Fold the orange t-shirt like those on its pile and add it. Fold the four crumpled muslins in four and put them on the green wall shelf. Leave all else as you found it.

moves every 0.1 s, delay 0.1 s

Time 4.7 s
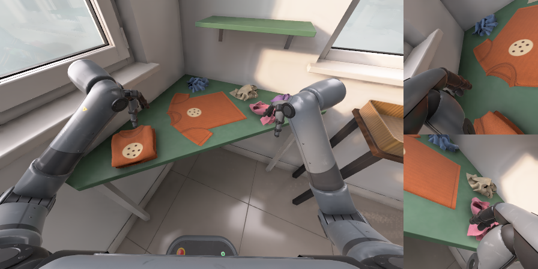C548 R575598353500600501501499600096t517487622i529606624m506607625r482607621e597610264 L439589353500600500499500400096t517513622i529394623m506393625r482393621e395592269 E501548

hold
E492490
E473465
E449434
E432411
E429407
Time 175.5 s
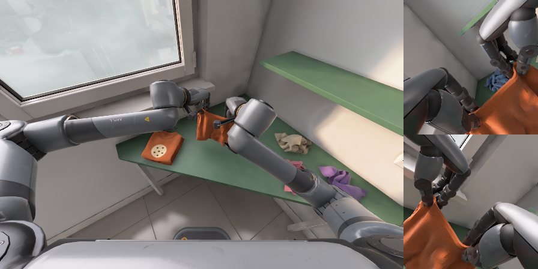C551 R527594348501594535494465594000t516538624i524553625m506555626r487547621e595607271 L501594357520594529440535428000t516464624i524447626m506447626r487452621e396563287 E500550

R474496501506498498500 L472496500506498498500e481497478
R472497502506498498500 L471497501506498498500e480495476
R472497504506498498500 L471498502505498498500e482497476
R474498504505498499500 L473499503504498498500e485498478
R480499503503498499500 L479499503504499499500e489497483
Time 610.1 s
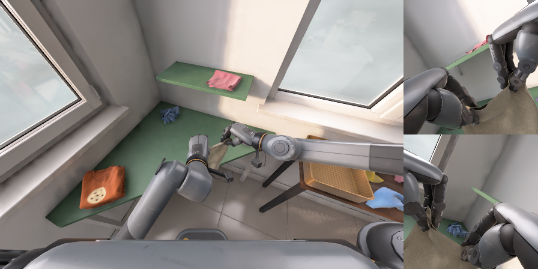C551 R526614334457587526450453573000t516538624i524550625m506549626r487548621e627546262 L504615324510587549510548413000t516459625i524446626m506448626r487452621e437626229 E500550

hold
hold
hold
hold
hold
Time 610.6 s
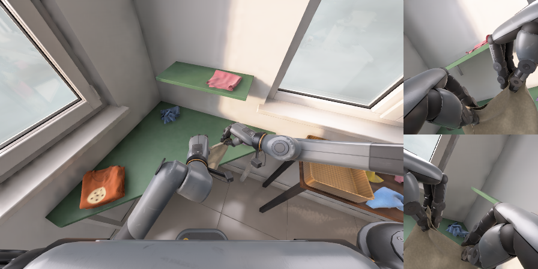C551 R526614334457587526450453573000t516538624i524550625m506549626r487548621e627546262 L504615324510587549510548413000t516459625i524446626m506448626r487452621e437626229 E500550

hold
hold
hold
hold
hold
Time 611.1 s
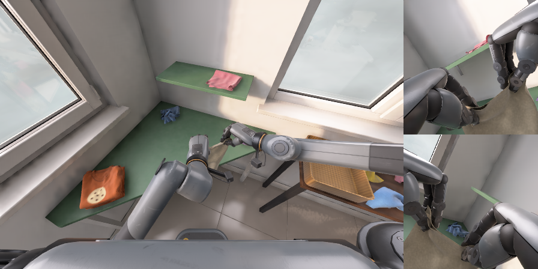C551 R526614334457587526450453573000t516538624i524550625m506549626r487548621e627546262 L504615324510587549510548413000t516459625i524446626m506448626r487452621e437626229 E500550

hold
hold
hold
hold
hold
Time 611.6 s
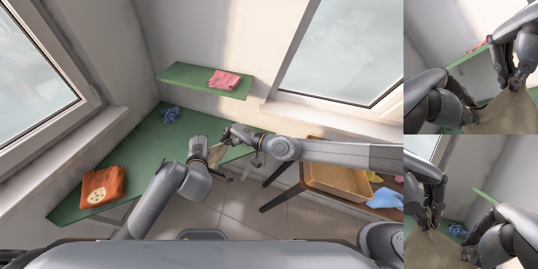C551 R526614334457587526450453573000t516538624i524550625m506549626r487548621e627546262 L504615324510587549510548413000t516459625i524446626m506448626r487452621e437626229 E500550

hold
hold
hold
hold
R501503498499500499500 L500503498
R502506496 L501506496
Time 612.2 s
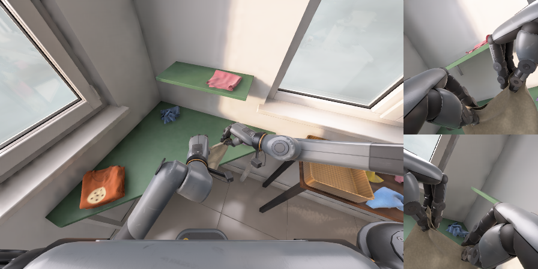C551 R526614333458587525450454574000t516538624i524550625m506549626r487548621e627546262 L504616324510587549510548413000t516459625i524446626m506448626r487452621e437626228 E500550

R502509494500500500500 L501510494
R502513494 L501514494500500499500
R502519497 L501519497
R501522500e498512507 L500522500
R499519503e498509509 L499518503
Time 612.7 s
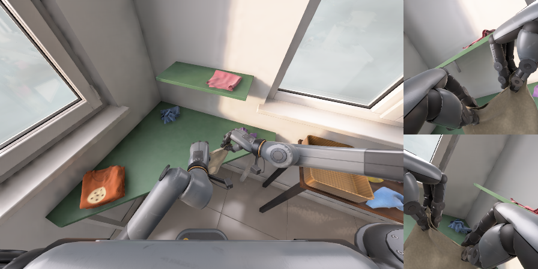C551 R527623332457587525450454573000t516538624i524550625m506549626r487548621e627550263 L505624322511587549511548413000t516459625i524446626m506448626r487452621e434625225 E500550

R498513506 L498513506
R496506512 L495507512
R493502517 L493503517
R492501522 L491500522
R491502525e493513514 L490500525e500501514
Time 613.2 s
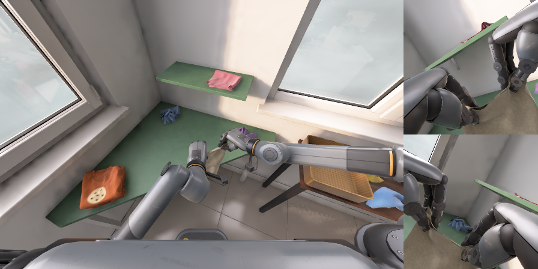C551 R524626339458587525450454574000t516538624i524550625m506549626r487548621e624555270 L502628329511587549511548413000t516459625i524446626m506448626r487452621e432625229 E500550

R492503523e493515512 L491502523
R493504520e494516509 L492504520
R494506518e493519508 L493506518
R493510518e492522508 L493509518500500500500
R493512518e492523506 L493512518
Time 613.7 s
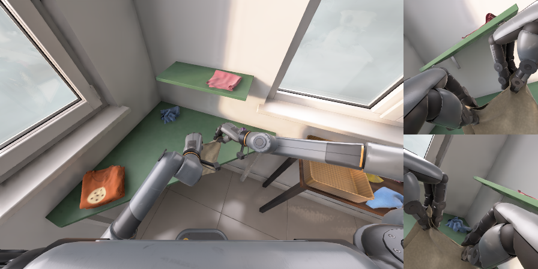C551 R520629350458587525450455574000t516538624i524550625m506549626r487548621e620565275 L498631341511587549511548413000t516459625i524446626m506448626r487452621e431625235 E500550

R494513518e491524505 L493513518
R494513517e490523505 L493513517
R494512517 L494513516
R494512517 L494513516
R495513516 L494513516
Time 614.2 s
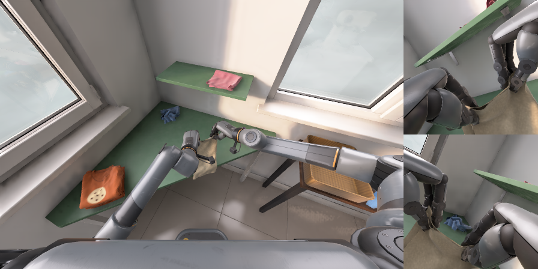C551 R516636360457587525450455574000t516538624i524550625m506549626r487548621e614578278 L494638350511587549511548413000t516459625i524446626m506448626r487452621e430625240 E500550

R495514516 L494513516
R494514515 L494514515
R494514515 L494514515
R494514516 L494514515
R495515516 L494514515
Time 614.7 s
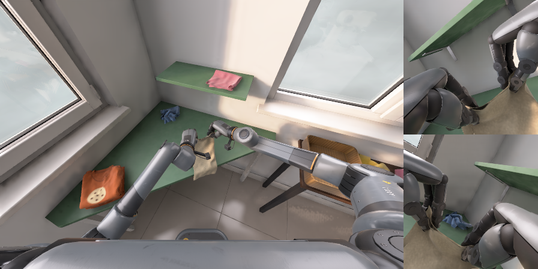C551 R513644368457587525450455574000t516538624i524550625m506549626r487548621e605591278 L491646358511587549511548413000t516459625i524446626m506448626r487452621e429624245 E500550

R495515515 L494515514e502499507
R495515515 L494515514e503499507
R495515515 L495515514e502499508
R495515514501501499500 L494515514e502499509
R495516514 L494516514e502498509
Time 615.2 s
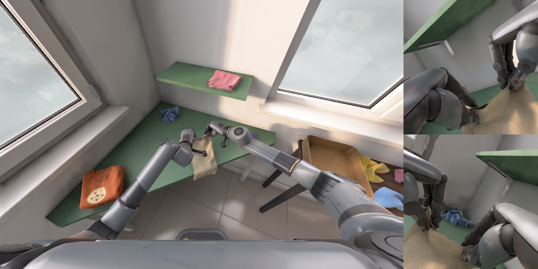C551 R510653376458587525450455574000t516538624i524550625m506549626r487548621e594602278 L488654366511587549511548413000t516459625i524446626m506448626r487452621e430623250 E500550

R495516515501500500500 L495516514e502498510
R496515514 L495515513e502498509
R496514512 L495514512e503499508
R497513511 L496513510e503499507
R498510508 L497509507e502499506
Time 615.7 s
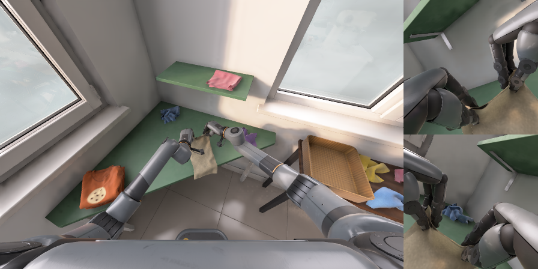C551 R507661383457587525450454573000t516538624i524550625m506549626r487548621e580609279 L485662373511587549511548413000t516459625i524446626m506448626r487452621e432622255 E500550

R499506505 L498506505e501499504
R500502503 L499503502e501499502
L499501500
R500500500
hold
hold
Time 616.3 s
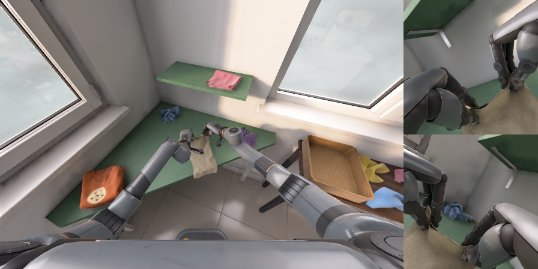C551 R507663384457587525450454573000t516538624i524550625m506549626r487548621e577610280 L484664375511587549511548413000t516459625i524446626m506448626r487452621e432622256 E500550

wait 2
R499499501
R498499502 L499500499
R497500502 L498500499
R496500503 L497499500
R495499504 L497499500
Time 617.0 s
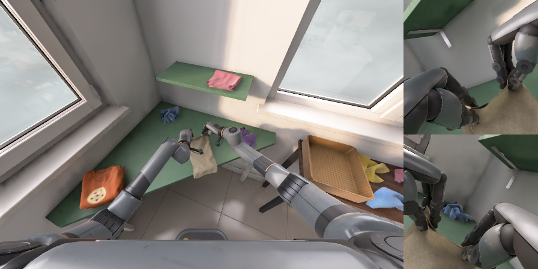C551 R506663385457587525450454573000t516538624i524550625m506549626r487548621e575609280 L484664374511587549511548413000t516459625i524446626m506448626r487452621e431622256 E500550

R495499504 L497499499
R496500502
R498500501 L499500499
R499500501
hold
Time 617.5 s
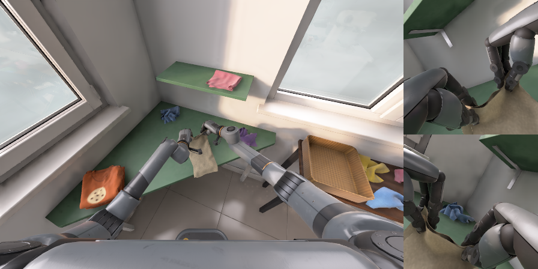C551 R504663386457587525450454573000t516538624i524550625m506549626r487548621e573609282 L483664374511587549511548413000t516459625i524446626m506448626r487452621e431622255 E500550

hold
hold
R501498497 L500499498
R502498494 L501497497
R504497491 L502496494
R505496488 L502495492
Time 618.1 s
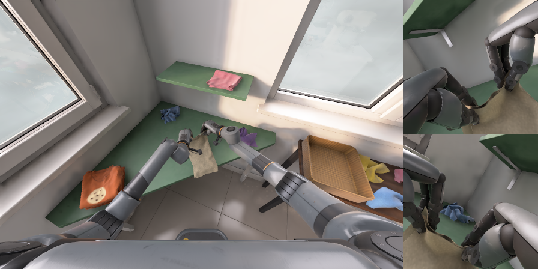C551 R504662385457587525450454573000t516538624i524550625m506549626r487548621e577609280 L483663373511587549511548413000t516459625i524446626m506448626r487452621e430622254 E500550

R505497484 L503494490500501501500
R505497482501500501500 L503494489501501501500
R505497482 L503496488
R505498482501500501500 L504497488501500501500e504505487
R505498483502500501500 L504498488502500501500e505505486
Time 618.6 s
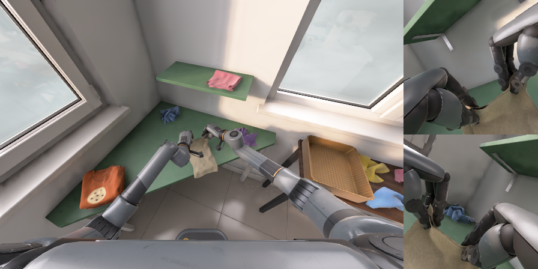C551 R507660376457586527450453573000t516538624i524550625m506549626r487548621e586610274 L485661368511586549510549413000t516459625i524446626m506448626r487452621e430623249 E500550

R506499483 L504499487
R506499483502500501500 L504499486502500501500
R505500483502500501500 L504500486502500501500
R505501483502500501500 L504501486502500501500
R505501483502500501500 L505501485503500501500
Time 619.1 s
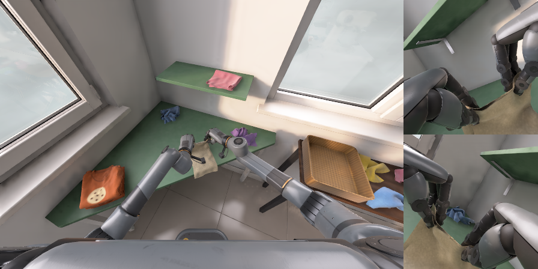C551 R510660367456585530451449571000t516538624i524550625m506549626r487548621e591613264 L487660361509585552509552415000t516459625i524446626m506448626r487452621e431625242 E500550

R505504483503500501500 L505504484503500501500
R505505483504500501500 L505505483504500501500
R504507483505500502500 L505507482504500502500
R505508484505500502500 L505508482505500502500
R505509484505500502500 L505509483505500502500e504500484
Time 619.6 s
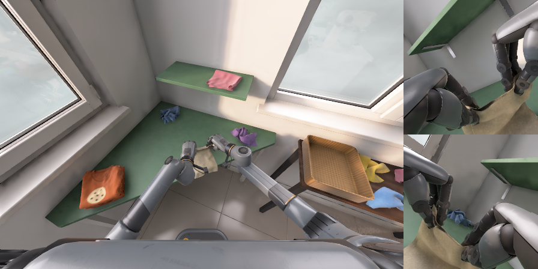C551 R513663358453581535453443567000t516538624i524550625m506549626r487548621e586620248 L490663352507581558507558419000t516459625i524446626m506448626r487452621e435626231 E500550

R505509485505500502500 L505509484505500502500e503499487
R505511485505501502500 L504511485505500502500e502499489
R505511486505501502500 L504512485505500502500e500500492
R505512486505500502500 L503512486505500503500e501500492
R504513487506500502500 L503512487506499503500e505500491
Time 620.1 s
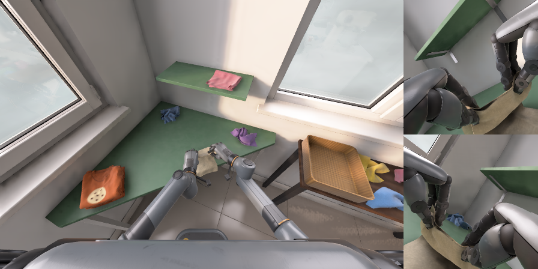C551 R515668350450575543456435562000t516538624i524550625m506549626r487548621e575625235 L492668344504575565504565424000t516459625i524446626m506448626r487452621e436626225 E500550

R504513487506500502500 L504513487506499502500e506500492
R505513487506500502500 L504513486506500502500
R505514487505500502500e490501491 L503513486506500503500
R503513487505500503500e495500493 L503513486506500503500
R504514486506500503500e497500494 L503514486506500503500
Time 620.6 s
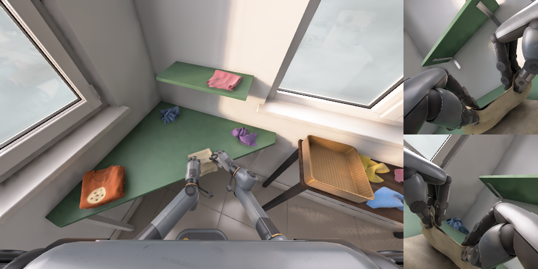C551 R517675343447568551458427554000t516538624i524550625m506549626r487548621e568626228 L494675337500568573502573432000t516459625i524446626m506449626r487452621e438626223 E500550

R504513487506500502500e494500496 L503513487506500503500
R504512488506500502500e493500497 L504511488506500502500
R504510489505500502500 L503509489506500502500
R503507492504500502500 L503507491504500502500
R503504494503500501500 L502504494503500501500
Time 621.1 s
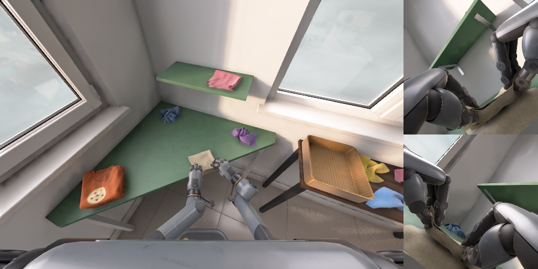C551 R519680337444559558462420546000t516538624i524550625m506549626r487548621e565626227 L496681330497559580498580440000t516459625i524446626m506449626r487452621e439626225 E500550

R502502497502500500500 L501502497502500501500
hold
hold
hold
hold
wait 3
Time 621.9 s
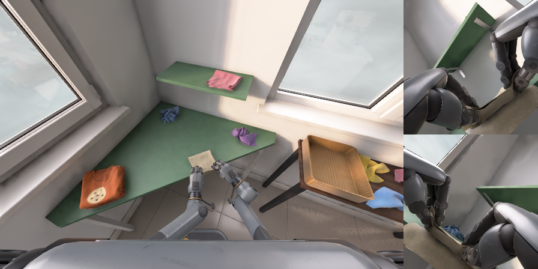C551 R519681336443558559463418544000t516538624i524550625m506549625r487548621e564627227 L497681329497558582497582442000t516459625i524446626m506449626r487452621e439626226 E500550

hold
L500499498
L501499497501500500500t503478491i499511496m500504497r499493501
L501499497t501508500i501488501m500483501r498476503
L502499497501499500500t501530500i503468500m500467499r497466502
L503498495502499500500t501534500i503469499m500469500r497468499
L503497495t500530499i502479498m500482498r498481497
